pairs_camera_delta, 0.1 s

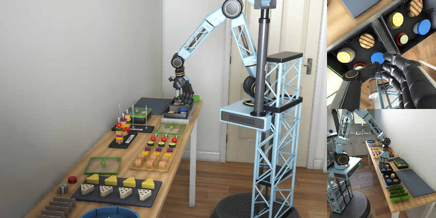R 133 -52 2761, 15 90 41, 71 -39 59, 4, tips 0 -15 176, 30 13 178, 0 13 178, -30 13 178. Base. Camera 1688, 0 -96 -27

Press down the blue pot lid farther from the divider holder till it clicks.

position x=+1 y=+0 z=+0 rotation rx=+0.0 ry=-2.9 rz=-0.8 grip=+1 thumb thumb_x=+0 thumb_y=+0 thumb_z=+1 index index_x=+0 index_y=+0 index_z=-1 middle middle_x=+0 middle_y=+0 middle_z=+0 ring ring_x=+0 ring_y=+0 ring_z=+0 | base forward=+0 left=+0 turn_left=+0.0
